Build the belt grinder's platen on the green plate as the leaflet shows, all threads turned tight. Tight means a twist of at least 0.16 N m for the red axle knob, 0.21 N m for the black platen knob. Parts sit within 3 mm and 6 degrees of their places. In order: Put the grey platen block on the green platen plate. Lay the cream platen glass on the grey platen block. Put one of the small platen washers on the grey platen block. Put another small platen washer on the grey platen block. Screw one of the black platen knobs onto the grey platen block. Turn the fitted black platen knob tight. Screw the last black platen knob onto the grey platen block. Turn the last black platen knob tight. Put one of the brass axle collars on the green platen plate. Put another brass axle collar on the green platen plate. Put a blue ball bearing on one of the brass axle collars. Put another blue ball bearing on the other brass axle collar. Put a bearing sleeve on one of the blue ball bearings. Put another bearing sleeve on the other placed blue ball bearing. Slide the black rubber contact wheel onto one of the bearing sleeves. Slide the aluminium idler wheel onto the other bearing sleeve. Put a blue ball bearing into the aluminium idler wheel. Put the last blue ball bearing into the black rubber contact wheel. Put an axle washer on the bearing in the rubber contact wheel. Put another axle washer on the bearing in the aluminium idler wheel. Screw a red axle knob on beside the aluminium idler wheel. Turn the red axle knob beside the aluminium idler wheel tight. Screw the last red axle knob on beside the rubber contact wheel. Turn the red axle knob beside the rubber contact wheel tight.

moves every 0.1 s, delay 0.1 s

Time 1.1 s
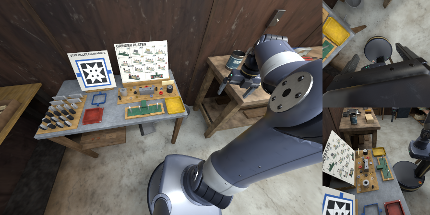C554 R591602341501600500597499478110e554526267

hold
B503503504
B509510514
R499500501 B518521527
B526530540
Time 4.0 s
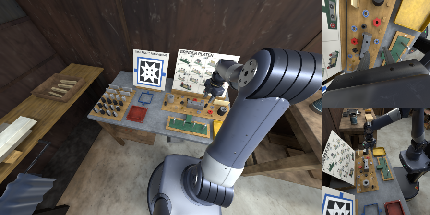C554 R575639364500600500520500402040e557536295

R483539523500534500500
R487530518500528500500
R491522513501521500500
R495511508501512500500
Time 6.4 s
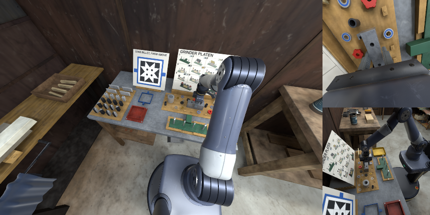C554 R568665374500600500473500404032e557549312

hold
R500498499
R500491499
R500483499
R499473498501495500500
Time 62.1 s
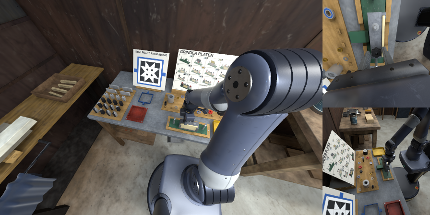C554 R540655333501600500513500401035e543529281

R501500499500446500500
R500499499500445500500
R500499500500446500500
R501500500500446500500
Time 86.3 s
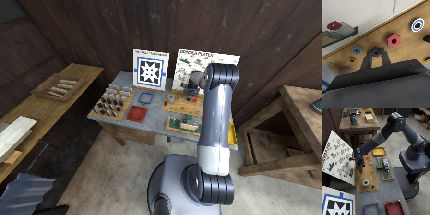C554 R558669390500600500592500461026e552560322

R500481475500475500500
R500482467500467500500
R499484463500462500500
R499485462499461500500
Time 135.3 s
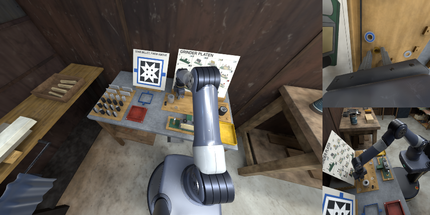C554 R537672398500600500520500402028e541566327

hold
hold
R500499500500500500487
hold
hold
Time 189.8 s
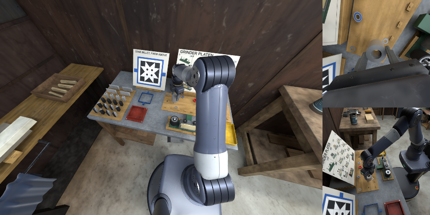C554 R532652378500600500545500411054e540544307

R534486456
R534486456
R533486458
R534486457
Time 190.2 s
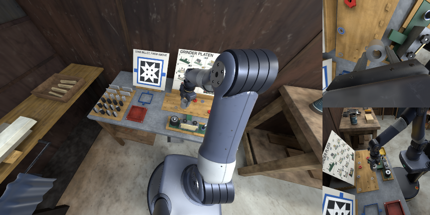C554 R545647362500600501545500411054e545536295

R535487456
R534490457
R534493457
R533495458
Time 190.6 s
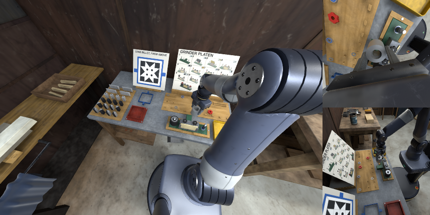C554 R559642343500600501545500411054e550528279

R528497465
R521499474
R513499485
R506499493
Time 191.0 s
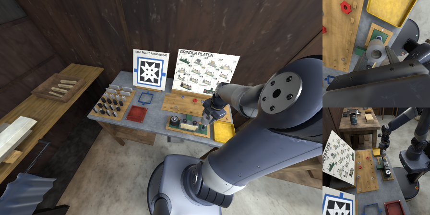C554 R571641328500600500545500411054e551526268

R502499498
hold
hold
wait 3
R500499501
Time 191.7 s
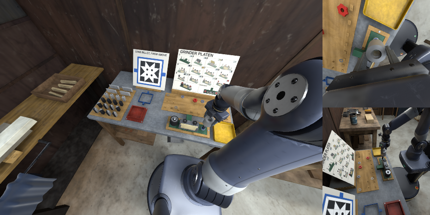C554 R573641326501600500545500411054e551525267

hold
hold
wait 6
R500509499
R500520499
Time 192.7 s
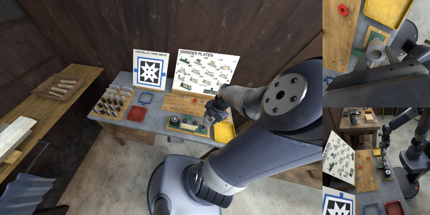C554 R573642326501600500545500411054e552526268

R500528499
R500531499
R501528500
R500523499
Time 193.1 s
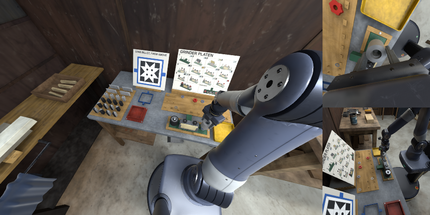C554 R573653326501600500545500411054e554528276

R500515499
R500509500
R500505500
R500501499
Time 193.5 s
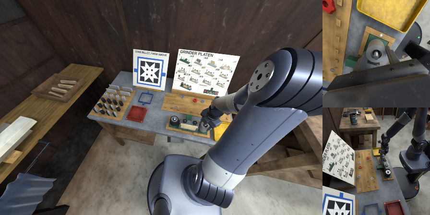C554 R573661326501600500545500411054e557531283

hold
hold
R500499500
hold
hold
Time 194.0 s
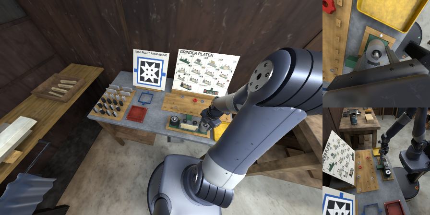C554 R573661326501600500545500411054e557531283

hold
R500500499500500500510
R500500499500500500508
hold
hold
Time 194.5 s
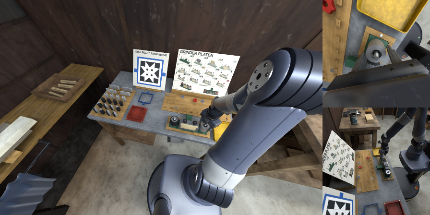C554 R573661326501600500545500411062e557531283

hold
R501494499
R501486499
R500475500
R500467501500499500474
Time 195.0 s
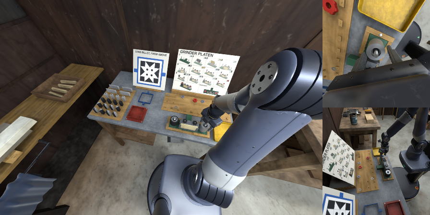C554 R573657326501600500545500411062e556530281

R503472511500497500500
R506485524500493500500
R509498538500489501500
R512506547500487501500
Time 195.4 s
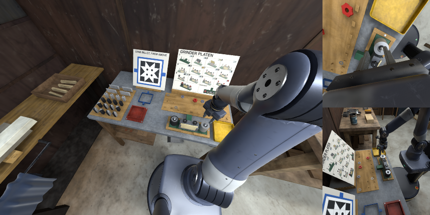C554 R574647333501600500551500414037e554528276

R513511552500485500500
R512512553500485500500
R512513552501485500500
R513514552501485500500
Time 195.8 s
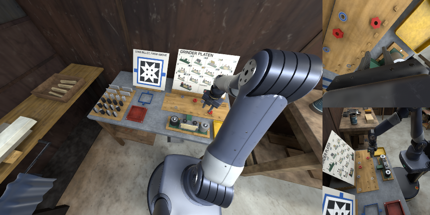C554 R581653359500600500571500430036e561539298

R513514553501485500500
R513513553501485500500
R511511545501487499500
R509509535501490499500
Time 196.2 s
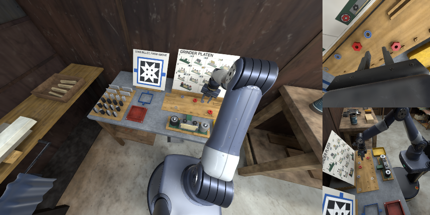C554 R586658379500600500583500445036e564550311

R506506523501493500500
R502502510
hold
R500499500
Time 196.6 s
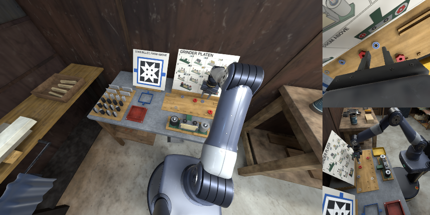C554 R588660388500600500588500452036e566558318

hold
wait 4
R500499498500499500500
hold
hold
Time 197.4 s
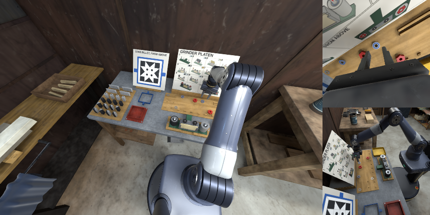C554 R588660388500600500588500453036e566558318

R500505499
R500512498
R500520499
R500524499
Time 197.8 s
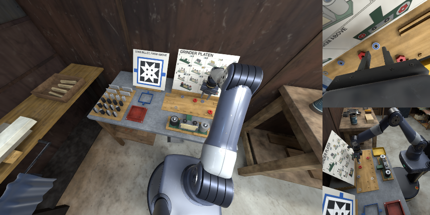C554 R588664387500600500588500453036e566560320

R500520499
R500512499
R500505499
R500502499
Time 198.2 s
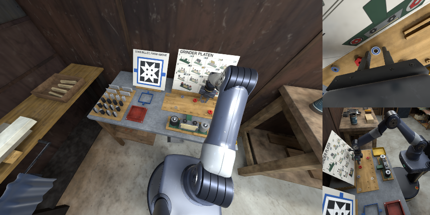C554 R588672387500600500588500453036e567563322

hold
R500499500500500500486
hold
hold
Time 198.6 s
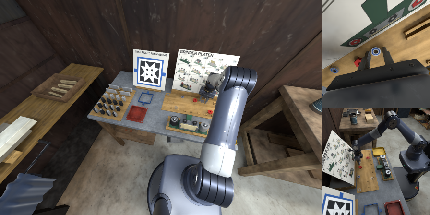C554 R588672388500600500588500453029e567563322

hold
R500498499
R500492499500500500495
R500484499
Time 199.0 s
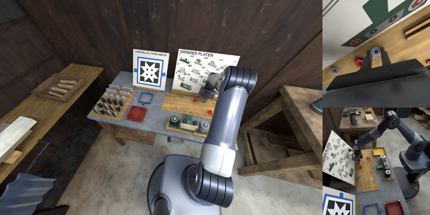C554 R587671387500600500588500453026e567563321

R500472499
R500463497
R498466491
R496474482
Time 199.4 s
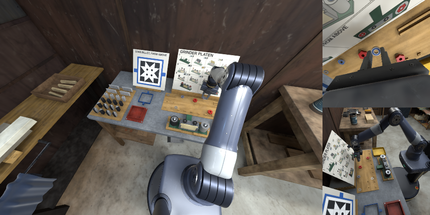C554 R587659387500600500588500453026e566558318

R494482471
R491486461
R489489455
R489489452
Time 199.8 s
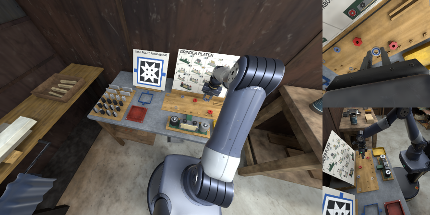C554 R584651373500600501588500453026e563547308

R489489451
R489489451
R489489450
R489489451
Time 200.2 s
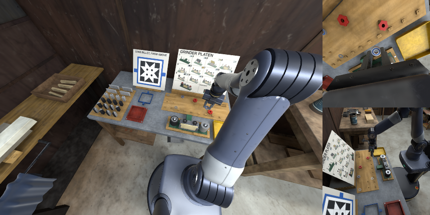C554 R579647352500600501588500453026e559535292

R489489453
R489489453
R492492463
R494495474
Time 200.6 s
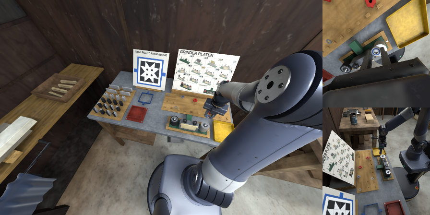C554 R574642331500600501588500453026e553527274

R497497486
R499498494
R500499498
hold
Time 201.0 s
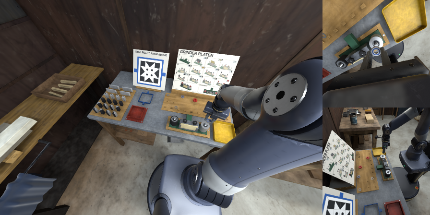C554 R573641326500600500588500453026e551525267

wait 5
R501500500
hold
hold
hold
R500506500
R500513500
R500519500
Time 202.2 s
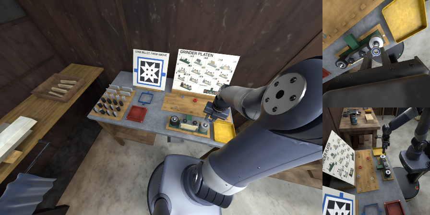C554 R573643326500600500588500453026e552526270

R500521499
R500517499
R501510500
R501504500
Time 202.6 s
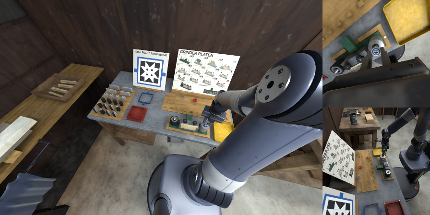C554 R573651326500600500588500453026e554527275

hold
hold
R500505500
R500510500
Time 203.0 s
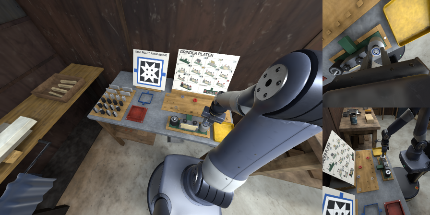C554 R573653326500600500588500453026e555528277

R500511500
R500509500
hold
hold
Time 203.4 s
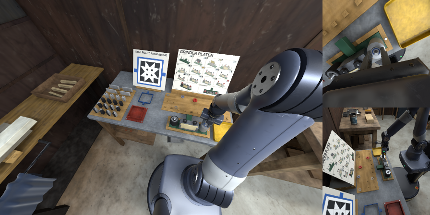C554 R573657326500600500588500453026e556529279

hold
R500500500501501500510
R500500500500501500508
R500500499500500500500
hold
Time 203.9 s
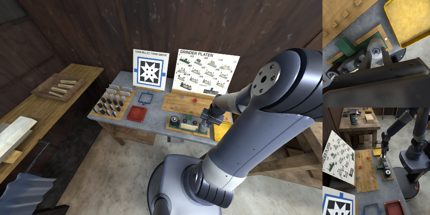C554 R573657326500600500588500452034e556529280

hold
R501495500
R501487500
R499479503500500500503
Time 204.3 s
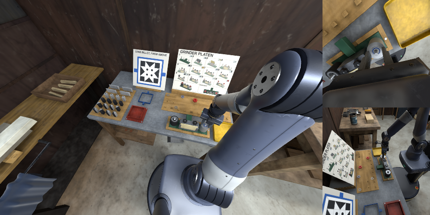C554 R573655326500600500588500452034e555528277

R497475508500499500500
R493482519500498500500
R489495531500497500500
R486504541500496500500
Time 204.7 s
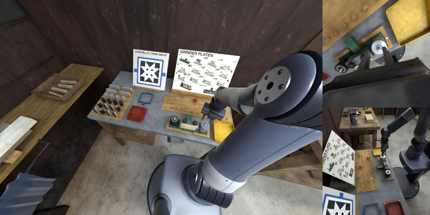C554 R571647331501600501589500454037e553527275

R484508548500495500500
R484509549500495500500
R483510551500495501500
R483510550500495501500
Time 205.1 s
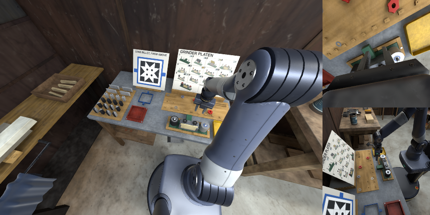C554 R564650353501600500592499461037e552536294

R483510550501495500500
R483510551501494500500
R484509549501495500500
R483510550501495500500
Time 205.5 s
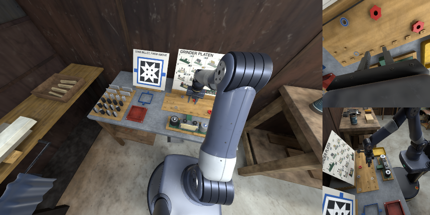C554 R556655376501600500595499469037e549547311

R483510549501495500500
R486508543501495501500
R488506535500496501500
R493503522501498500500
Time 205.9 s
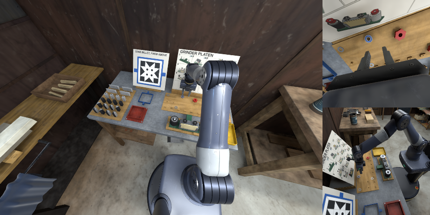C554 R549659396500600500597500475037e547561323

R497502511501499500500
hold
R500499500
hold
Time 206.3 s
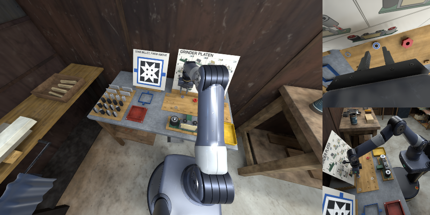C554 R548660401500600500597500477037e546564325

hold
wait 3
R501499498
hold
hold
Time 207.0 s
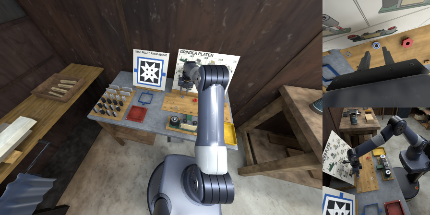C554 R548660401500600500597500477037e546563325

R501500499
R501505498
R501512498
R500520498
R500524499
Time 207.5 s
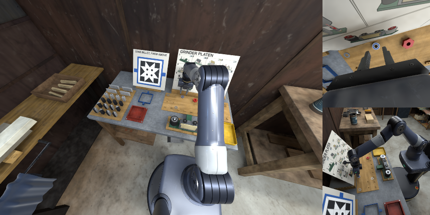C554 R548664401500600500597500477037e546566326

R500520499
R501512499
R501505499
R500502499
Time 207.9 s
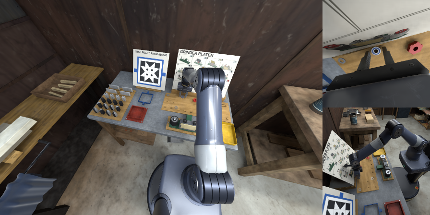C554 R548672401500600500597500477037e546569328

R500500499
hold
R501499499500500500485
hold
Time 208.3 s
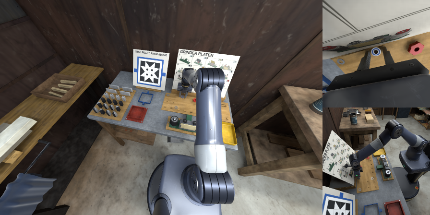C554 R548672401500600500597500477034e546569328

hold
hold
R500498499
R500491499500500500495
R500482499
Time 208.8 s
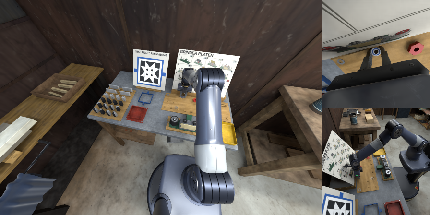C554 R548672401500600500597500477026e546568328

R500471499
R500463497
R497465490
R494473480
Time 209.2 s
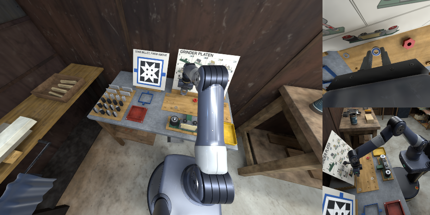C554 R548659400500600500597500477026e546560323

R489482468
R486488459500500500500
R484490455
R483489452
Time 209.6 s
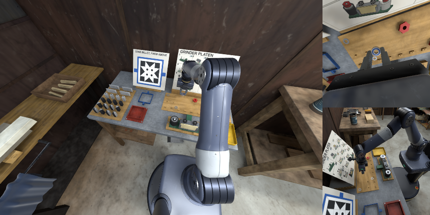C554 R543652388501600500597500477026e544550314

R483489451
R483489451
R483489451
R483489452
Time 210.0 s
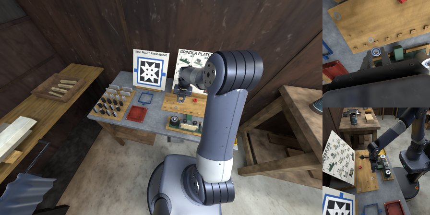C554 R535648366501600501597500477026e541538298

R483489451
R483489453
R486492462
R491494472
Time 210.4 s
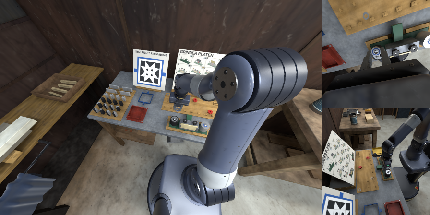C554 R527643346501600501597500477026e539530282

R495496484
R498498493
hold
hold
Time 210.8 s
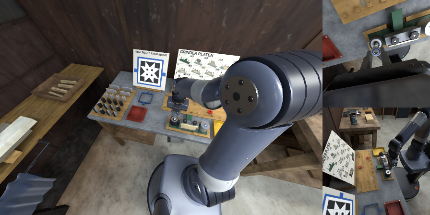C554 R524641338500600500597500477026e539527275

hold
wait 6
R500506500
R501514499
R501520499
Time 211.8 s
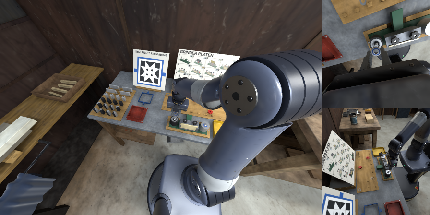C554 R524642338500600500597500477026e539528276

R501521499
R500516500
R500510500
R501504499
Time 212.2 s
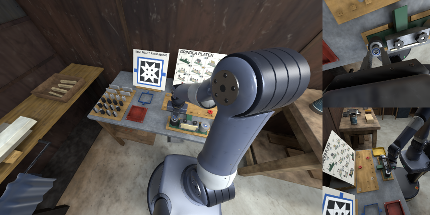C554 R524651338500600500597500477026e537530283

hold
hold
R500505500
R500510500
